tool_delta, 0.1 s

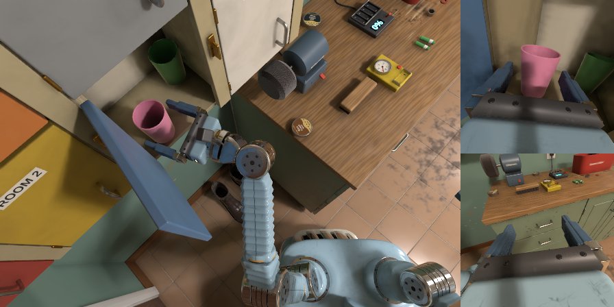R 576 835 173, -46 26 85, 86 -9 50, 94. L -213 573 272, -92 1 39, 39 0 92, 94. Camera 1781, -10 94 33, 99 11 0

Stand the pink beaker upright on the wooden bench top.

R500500501 L499500526505501500500
